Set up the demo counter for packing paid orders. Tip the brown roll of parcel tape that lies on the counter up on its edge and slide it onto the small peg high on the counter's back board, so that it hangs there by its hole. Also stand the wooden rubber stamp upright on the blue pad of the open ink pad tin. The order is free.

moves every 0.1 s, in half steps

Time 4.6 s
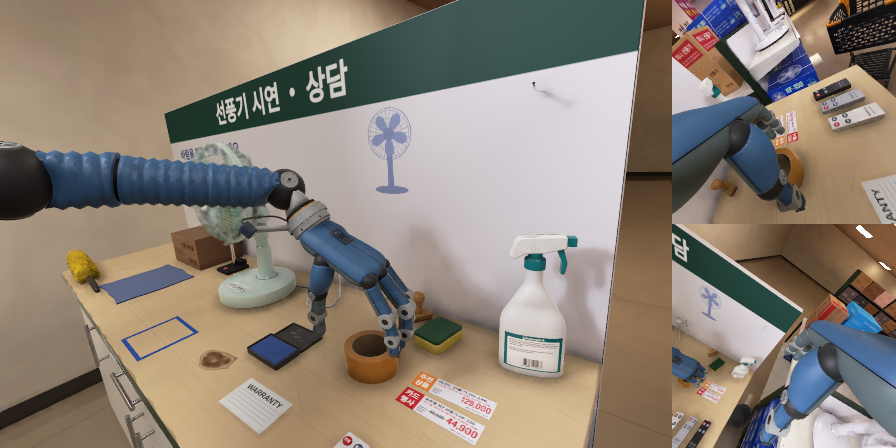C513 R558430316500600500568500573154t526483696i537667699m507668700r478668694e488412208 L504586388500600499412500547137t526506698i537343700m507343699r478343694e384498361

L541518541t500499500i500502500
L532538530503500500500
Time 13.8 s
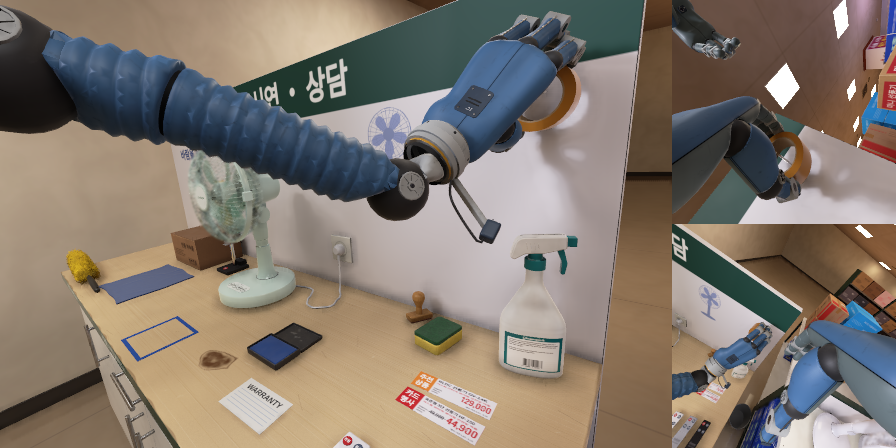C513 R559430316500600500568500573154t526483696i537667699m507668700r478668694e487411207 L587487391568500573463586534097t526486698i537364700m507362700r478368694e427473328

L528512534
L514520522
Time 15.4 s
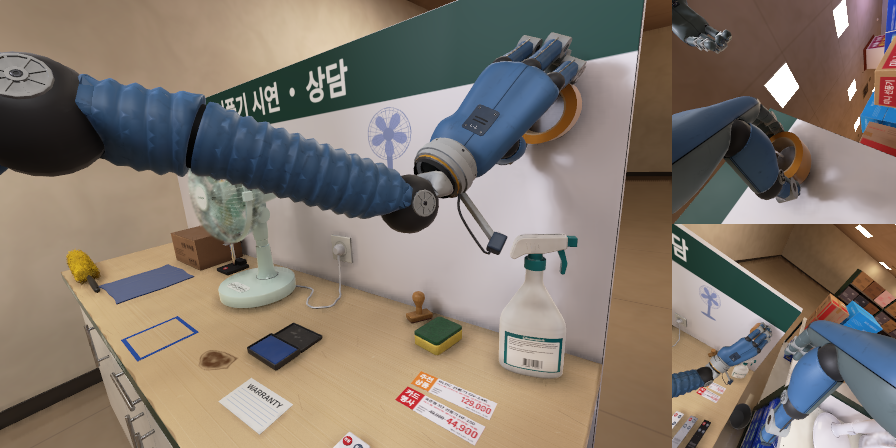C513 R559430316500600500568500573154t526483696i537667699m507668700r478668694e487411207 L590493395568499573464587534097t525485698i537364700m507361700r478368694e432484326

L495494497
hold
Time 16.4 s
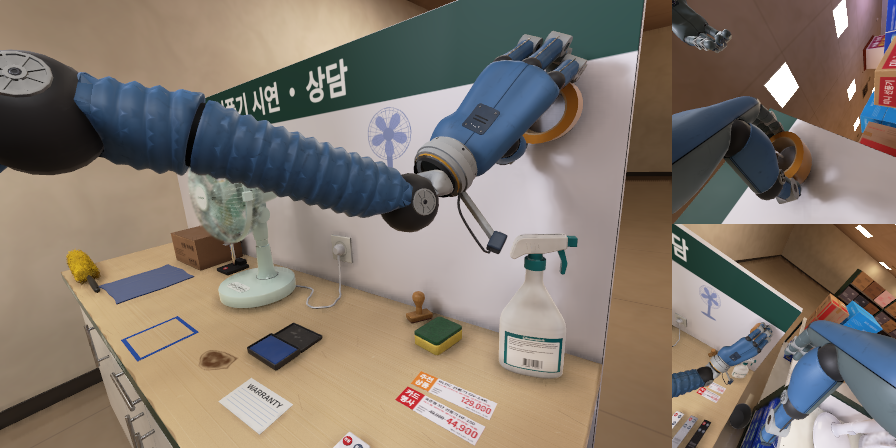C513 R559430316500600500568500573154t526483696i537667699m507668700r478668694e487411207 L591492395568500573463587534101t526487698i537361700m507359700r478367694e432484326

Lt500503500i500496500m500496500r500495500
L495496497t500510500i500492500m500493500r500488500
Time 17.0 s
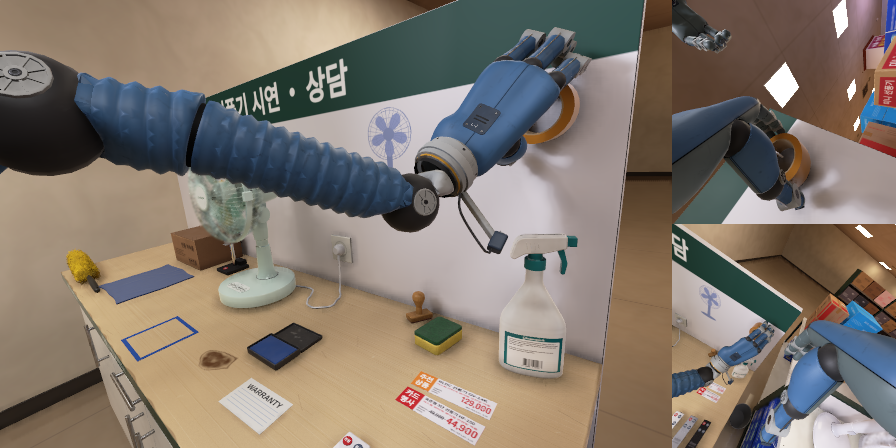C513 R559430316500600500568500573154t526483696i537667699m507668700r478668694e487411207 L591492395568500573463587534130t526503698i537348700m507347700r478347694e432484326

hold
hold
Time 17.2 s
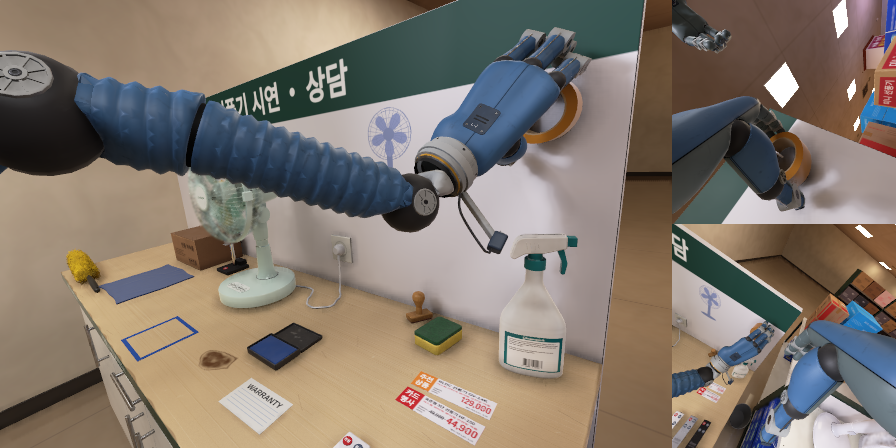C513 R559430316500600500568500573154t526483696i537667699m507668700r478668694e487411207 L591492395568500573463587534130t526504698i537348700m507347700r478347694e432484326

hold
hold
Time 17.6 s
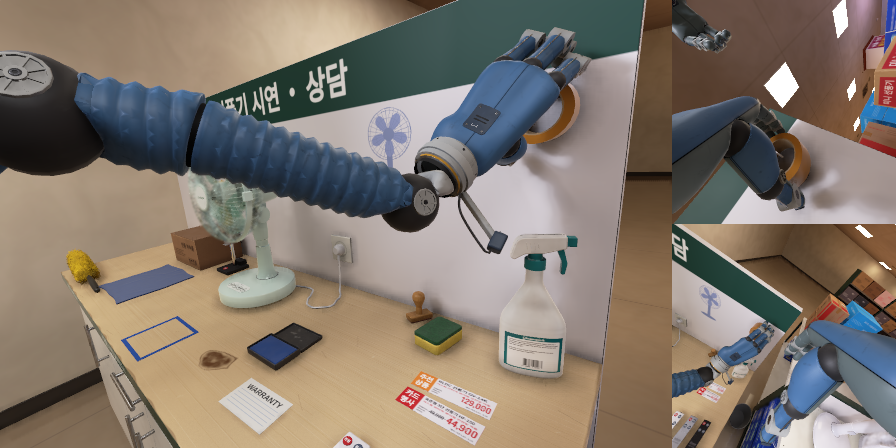C513 R559430316500600500568500573154t526483696i537667699m507668700r478668694e487411207 L591492395568500573463587534130t526504698i537348700m507347700r478347694e432484326

hold
hold
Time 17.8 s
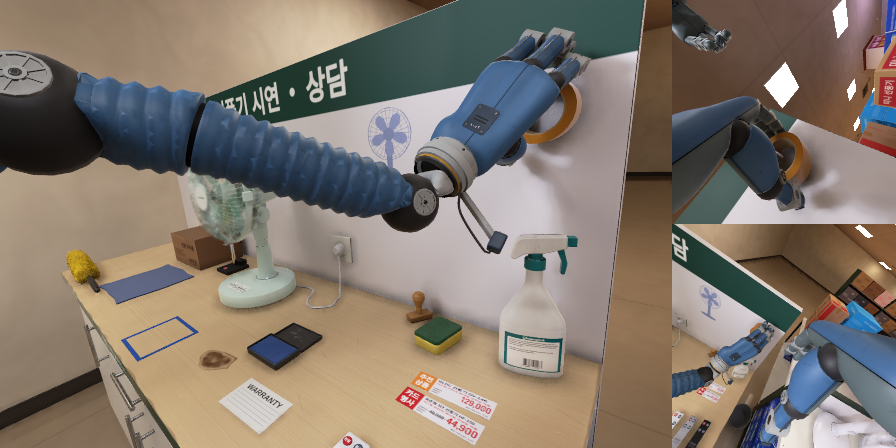C513 R559430316500600500568500573154t526483696i537667699m507668700r478668694e487411207 L591492395568500573463587534130t526504698i537348700m507347700r478347694e432484326

L480496483t500496500i500502500m500504500r500504500
L465496467t500488500i500509500m500512500r500512500
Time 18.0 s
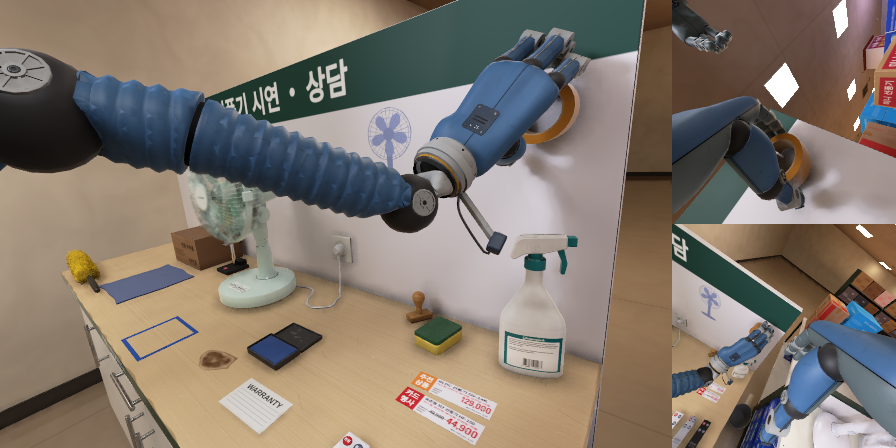C513 R559430316500600500568500573154t526483696i537667699m507668700r478668694e487411207 L590493394568500573464587534125t526501698i537350700m507350700r478349694e432483326

L444494443i500509500r500512500
L429494429t500489500i500509500m500512500r500512500
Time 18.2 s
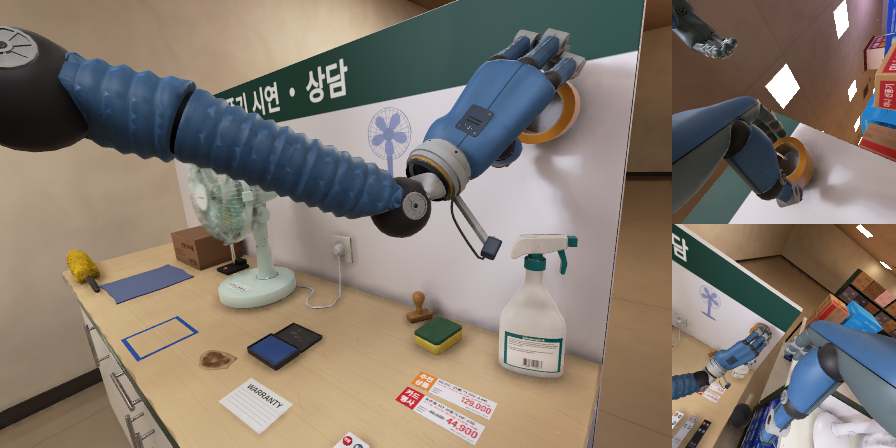C513 R559430316500600500568500573154t526483696i537667699m507668700r478668694e487411207 L585492389568499573464587534109t526493698i537357700m507359700r478359694e429478327

L413502417494498502500t500490500i500509500m500512500r500512500
L399514419488496505500t500490500i500509500m500512500r500512500e442428525
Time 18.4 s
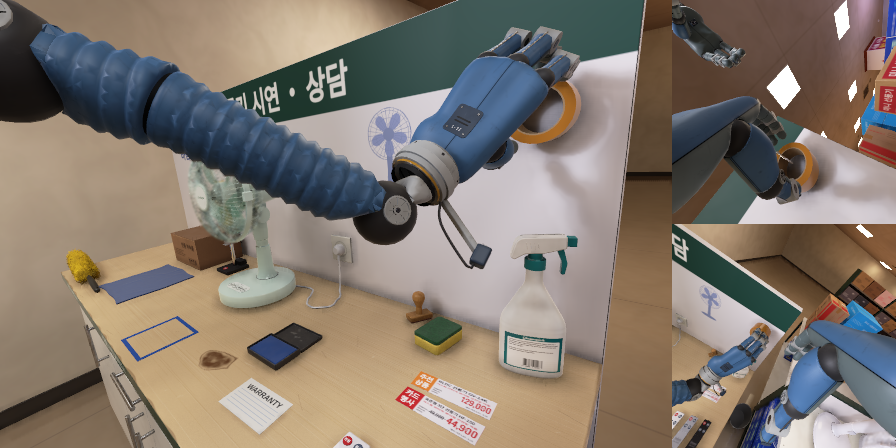C513 R558430316500600500568500573154t526483696i537667699m507668700r478668694e487411207 L579493383568500573464587533095t526486698i537363700m507367700r478367694e424470329

L396540446477494507500t500491500i500510500m500512500r500512500
L399566483468492509500t500491500i500510500m500512500r500512500
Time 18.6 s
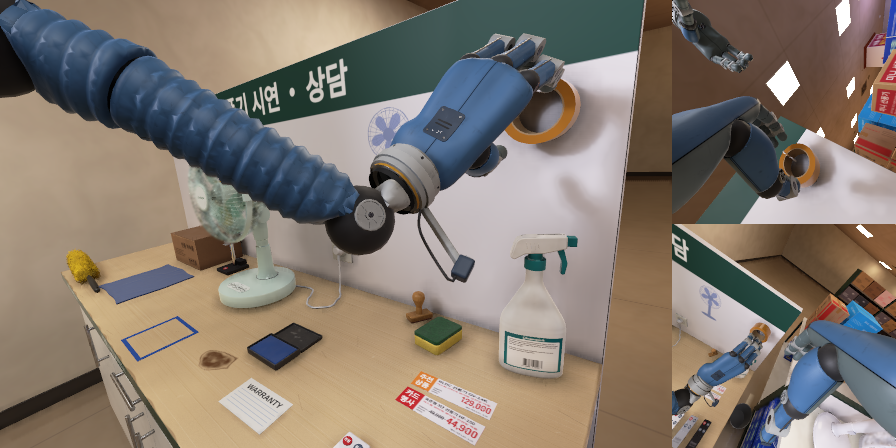C513 R558430315500600500568500573154t526483696i537667699m507668700r478668694e487411207 L572495378567504574462588529086t527482698i537367700m507373700r478372694e418464331

L415588525463490509500t500491500i500511500m500512500r500511500
L429602555460490512500t500491500i500512500m500506500r500505500
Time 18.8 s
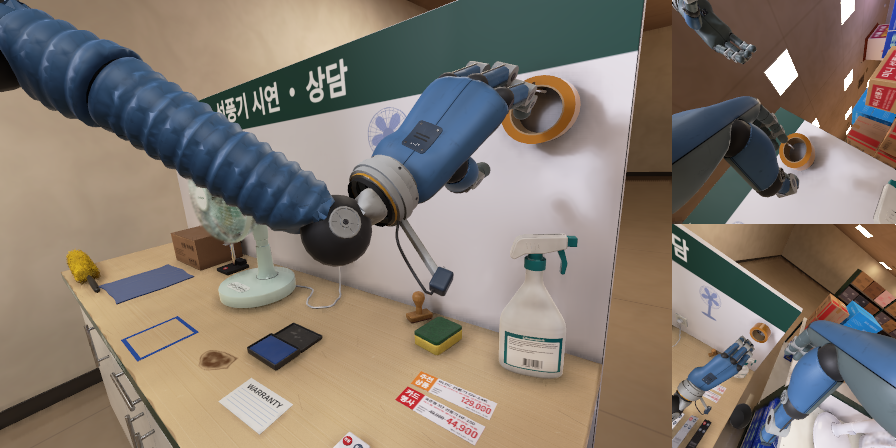C513 R558430316500600500568500573154t526483696i537667699m507668700r478668694e488411207 L563504380565516575459589517069t527474698i537376700m507382700r478381694e414462334

L440604574458490510500t500491500i500506500m500503500r500503500
L446606580457490512500t500497500i500506500e468540545
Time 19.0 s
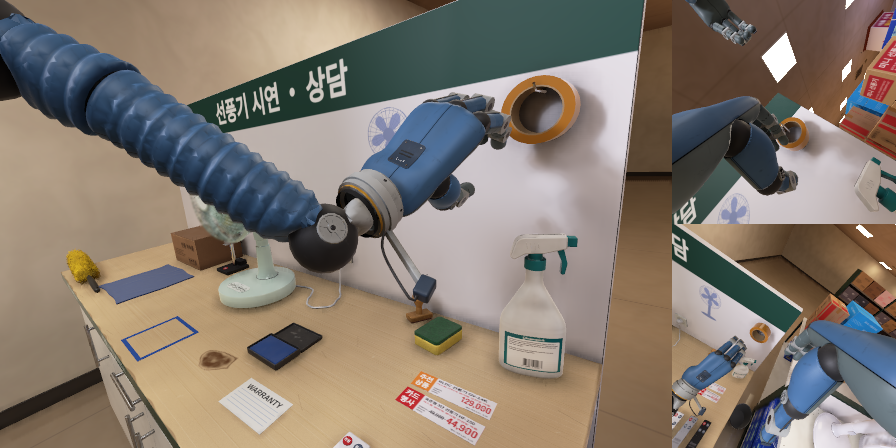C513 R559430316500600500568500573154t526483696i537667699m507668700r478668694e488411207 L559513386562526574456590506061t526469698i537381700m507383700r478382694e411463338

L446606580458490510500t500497500e469544543
L446606580457488512500i500504499m500501499e469544541
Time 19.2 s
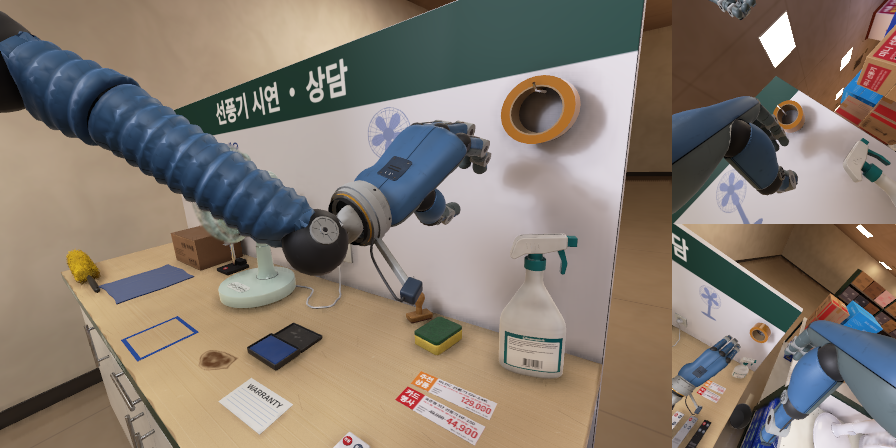C513 R558430316500600500568500573154t526483696i537667699m507668700r478668694e488411207 L555523393559536572453588494059t527468698i537384700m507384700r478383694e407465341

L446606580458490510500t500497500i500501500
L447606582458490510500
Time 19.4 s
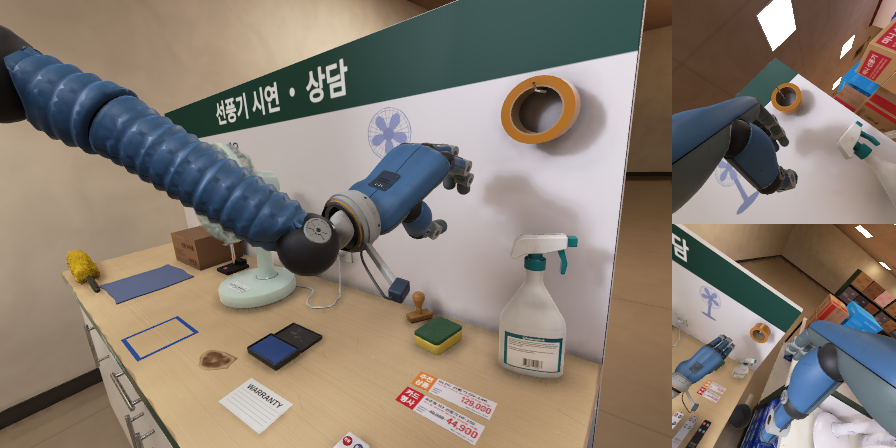C513 R558430316500600500568500573154t526483696i537667699m507668700r478668694e487411207 L552530398557544570452586485057t527467698i537385700m507384699r478383694e404468344

L450608582458490510500i500499500m500500501
L453608582458490510500
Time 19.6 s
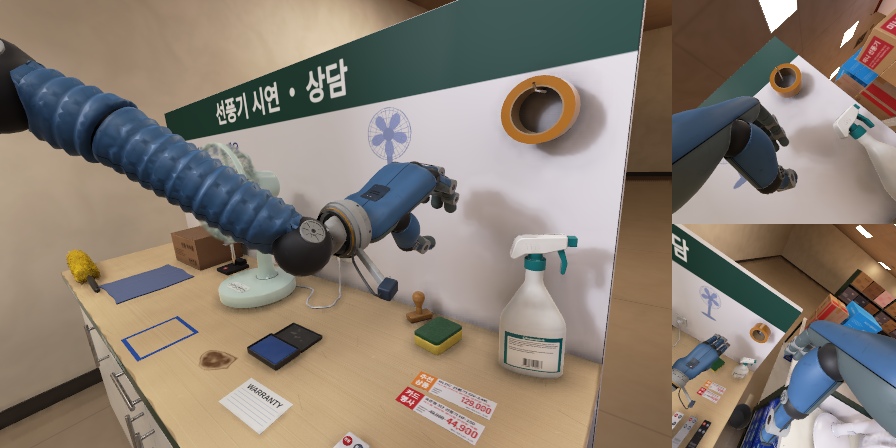C513 R558430316500600500568500573154t526483696i537667699m507668700r478668694e487411207 L547542406553555564449581471056t527466698i537385700m507384700r478383694e401470347

L455610582458490510500e486552526
L457612578458490510500e492558524
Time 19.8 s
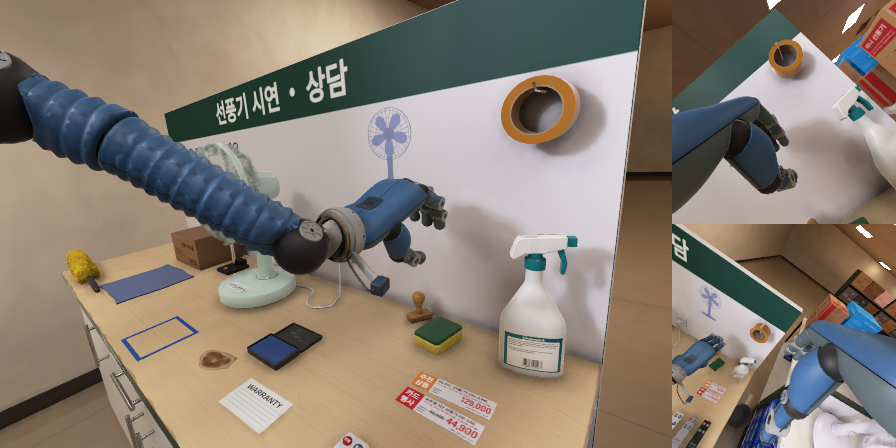C513 R558430316500600500568500573154t526483696i537667699m507668700r478668694e487411207 L544551412549564559448576461056t527466698i537384700m507384700r478383694e399473349

L463612579461490510500e500564518
L467618575463490509500e511570512
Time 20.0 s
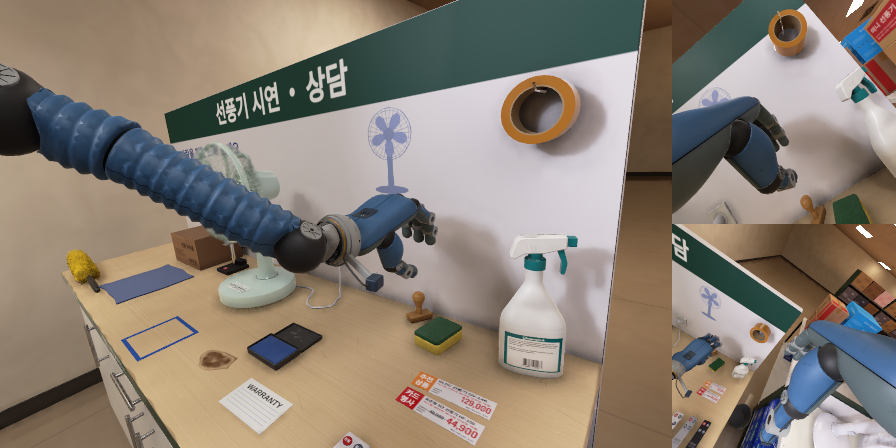C513 R558430316500600500568500573154t526483696i537667699m507668700r478668694e487411207 L541561418546572552446569451056t527466698i537384700m507384700r478383694e398476351

L476616567471492507500e524584508
L485612556483494505500e531596505
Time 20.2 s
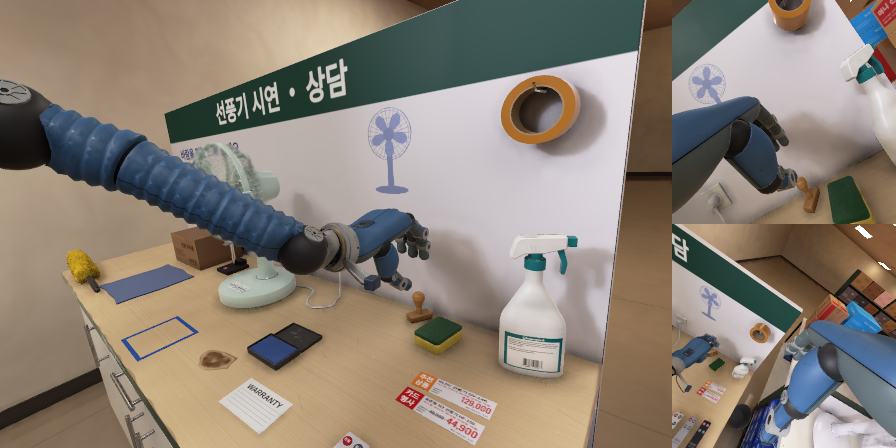C513 R558430316500600500568500573154t526483696i537667699m507668700r478668694e487411207 L539571424543578546446563444056t527466698i537384700m507384700r478383694e398481352

L495594539493496501500
L501574526
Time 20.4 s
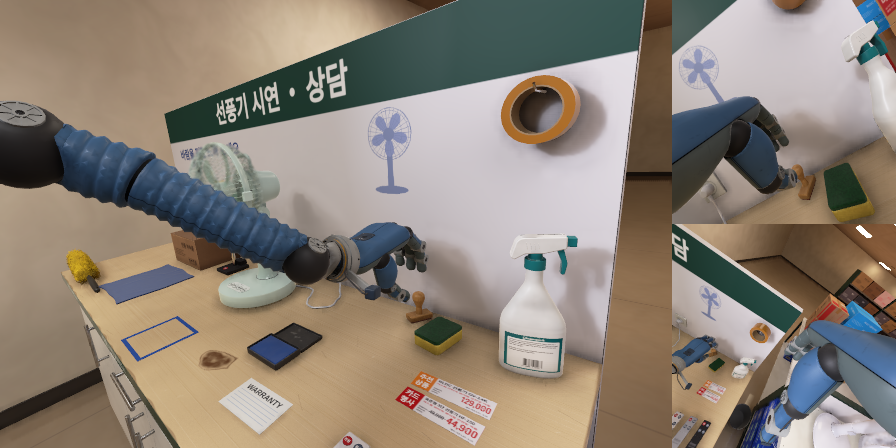C513 R558430316500600500568500573154t526483696i537667699m507668700r478668694e487411207 L538580427542579544446561442056t527466698i537384700m507384700r478383694e400487353

L503544513
hold
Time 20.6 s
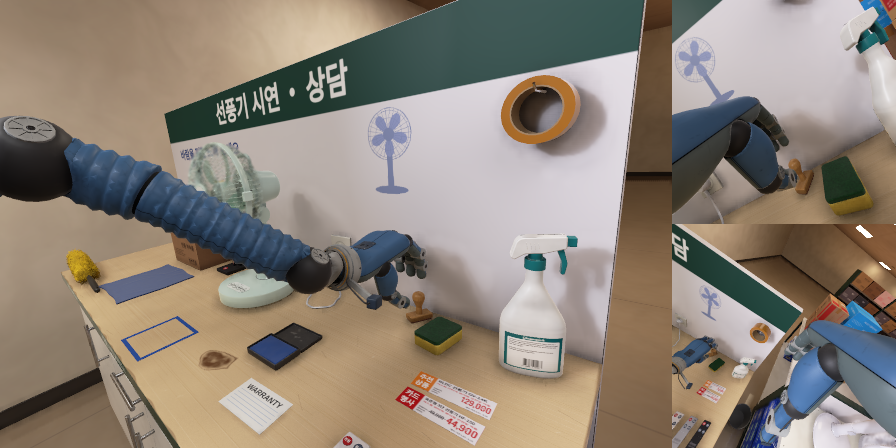C513 R558430316500600500568500573154t526483696i537667699m507668700r478668694e487411207 L539583429542579544446561442056t527466698i537384700m507384700r478383694e401492353

L501504499
hold
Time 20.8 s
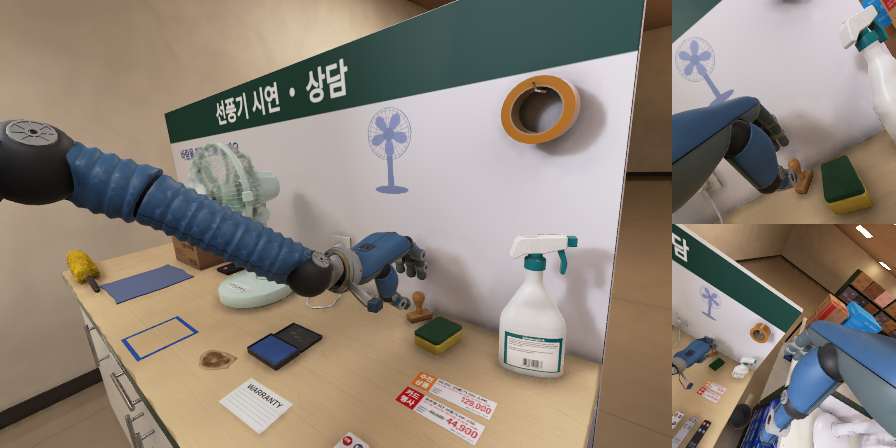C513 R558430316500600500568500573154t526483696i537667699m507668700r478668694e487411207 L539584429542579545447562442056t527466698i537384700m507384700r478383694e401493353

hold
hold
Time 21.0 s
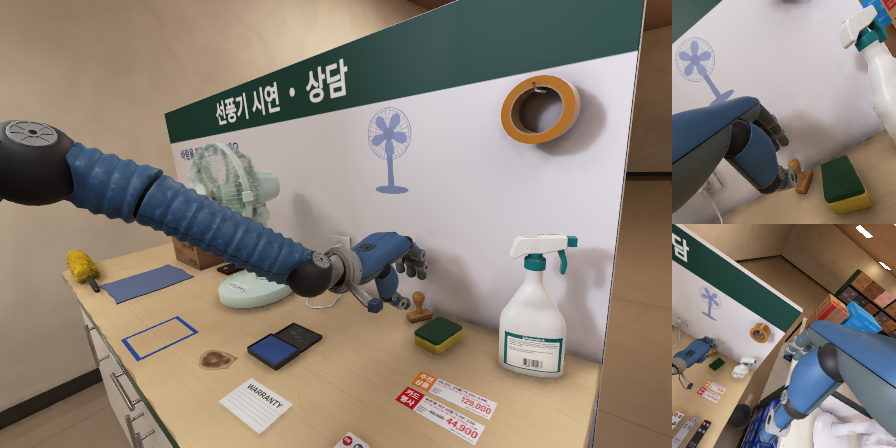C513 R558430316500600500568500573154t526483696i537667699m507668700r478668694e487411207 L539584429542579545447562442056t527466698i537384700m507384700r478383694e402493353

hold
hold
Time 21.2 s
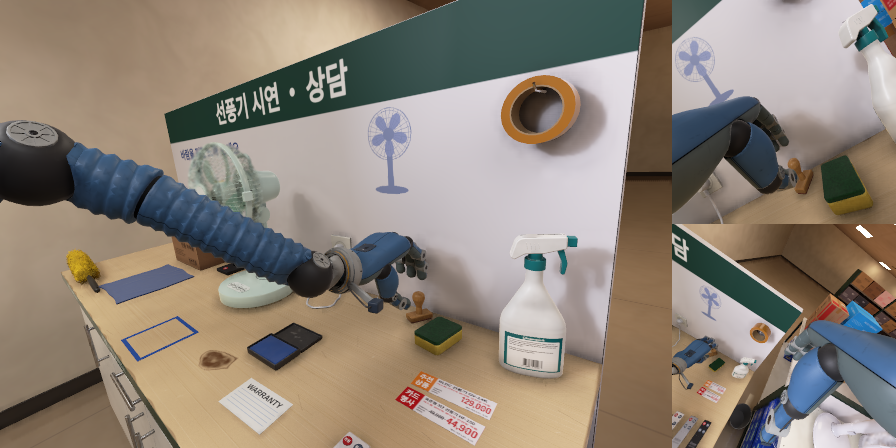C513 R558430316500600500568500573154t526483696i537667699m507668700r478668694e487411207 L539584429542579545447562442056t527466698i537384700m507384700r478383694e402493353

hold
L503496495
hold
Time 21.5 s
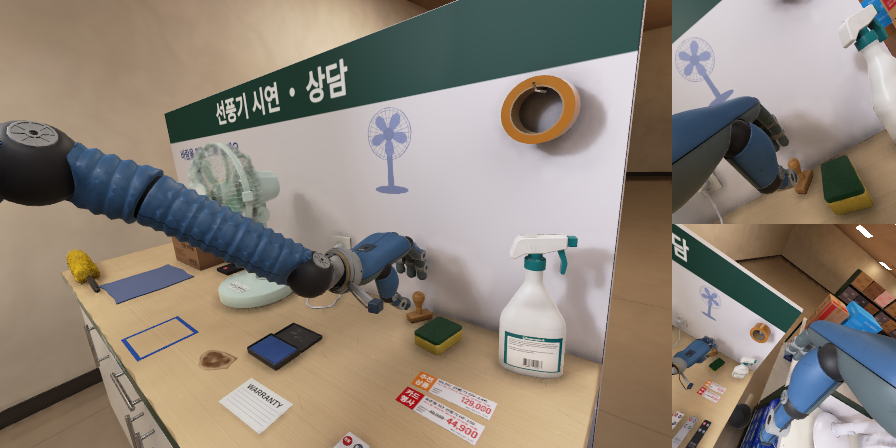C513 R558430316500600500568500573154t526483696i537667699m507668700r478668694e487411207 L539584429542579545447562442056t527466698i537384700m507384700r478383694e402493353

hold
hold
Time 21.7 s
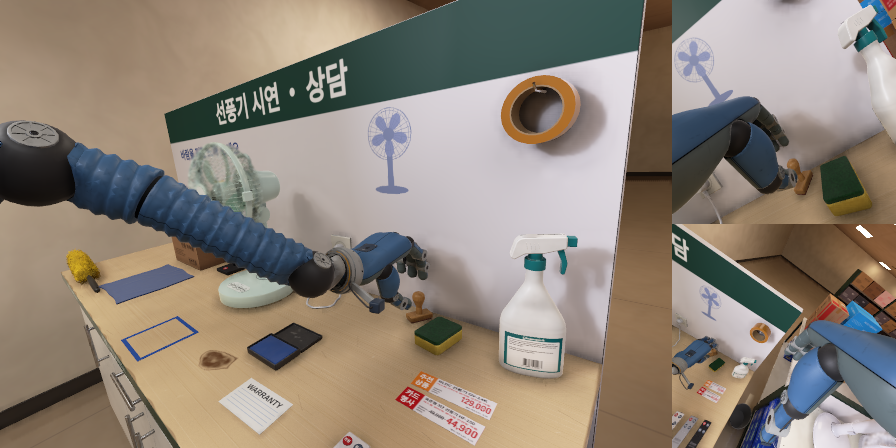C513 R558430316500600500568500573154t526483696i537667699m507668700r478668694e487411207 L540584429542579545447562442056t527466698i537384700m507384700r478383694e402493352

hold
L507510505t500495500i500505500m500505500r500504500
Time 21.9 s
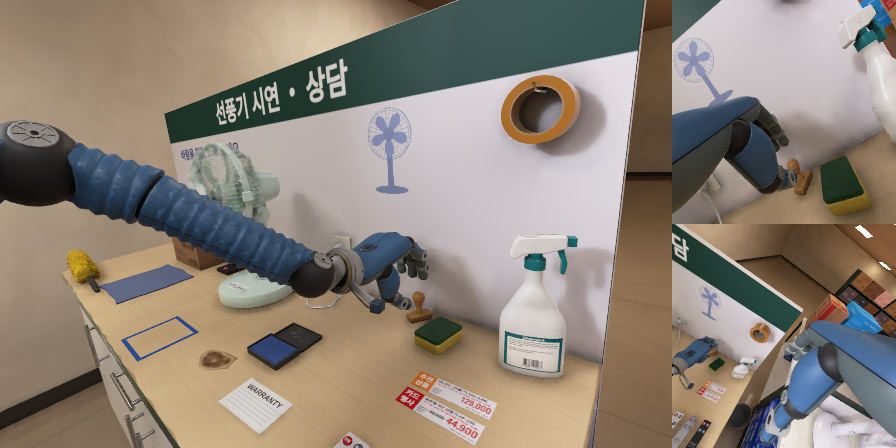C513 R558430316500600500568500573154t526483696i537667699m507668700r478668694e487411207 L540584429542579545447562442055t527466698i537385700m507385700r478383694e402493352

L513524512m500506500r500505500
L521540521t500499500i500501500m500501500r500505500
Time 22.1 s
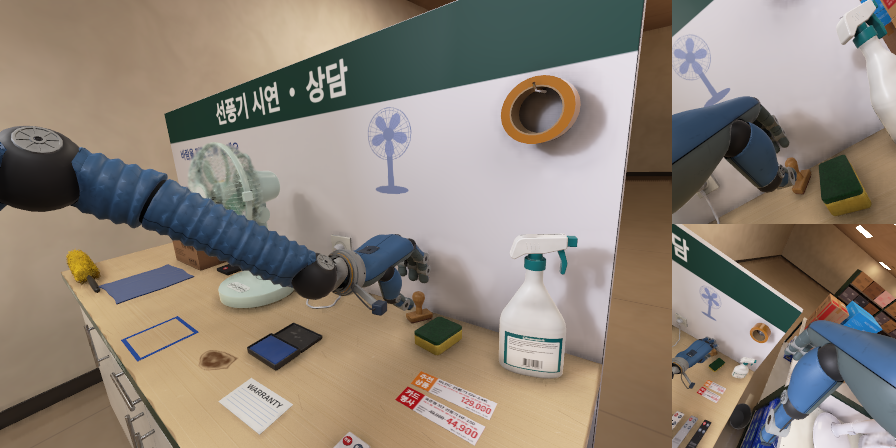C513 R558430316500600500568500573154t526483696i537667699m507668700r478668694e487411207 L541587430542579545446561442047t527462698i537389700m507389700r478387694e404495352

L524546527t500495499i500503499m500502499
L523542525t500498500i500502500
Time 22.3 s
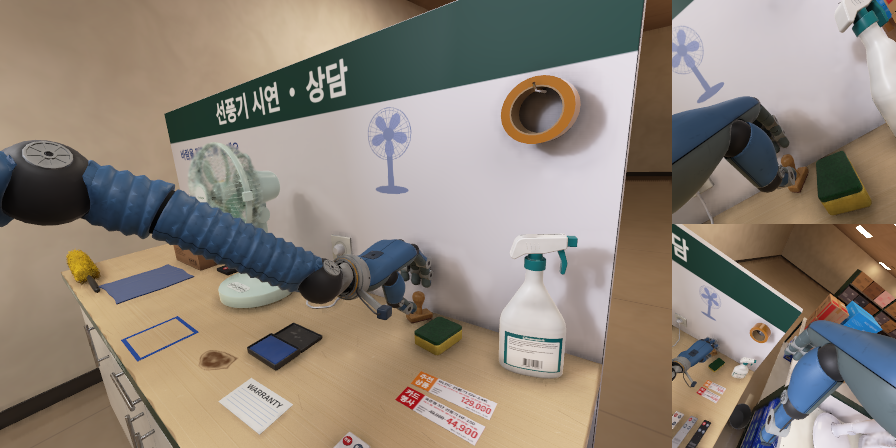C513 R558430316500600500568500573154t526483696i537667699m507668700r478668694e487411207 L543591432542579544446561442045t527460698i537389699m507389699r478389694e406500350

L520534520t500496499i500503499m500503499
L512518511t500492498i500505499m500503499
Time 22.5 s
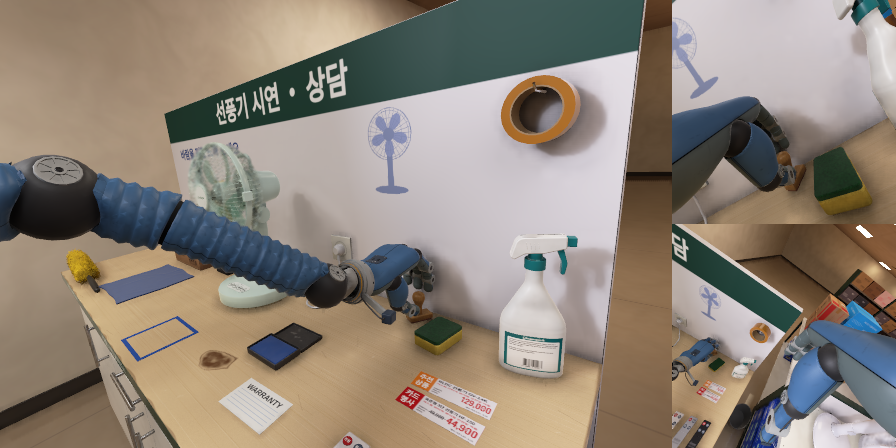C513 R558430316500600500568500573154t526483696i537667699m507668700r478668694e487411207 L545594434542579545446561442041t527458697i537391699m507391699r478389694e409505349

L505506503t500501500i500500501m500500501
Li500498501m500499501
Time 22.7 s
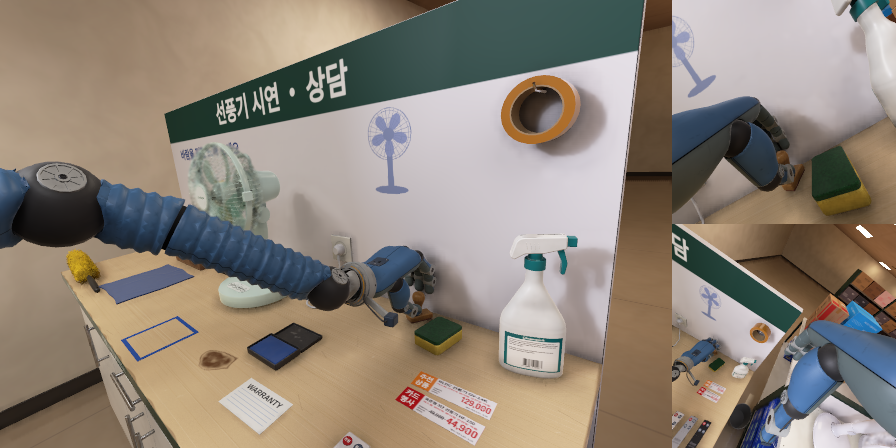C513 R558430316500600500568500573154t526483696i537667699m507668700r478668694e487411207 L546595435542579545446561442039t527457697i537392700m507392699r478389694e410507348

Lm500498501
hold
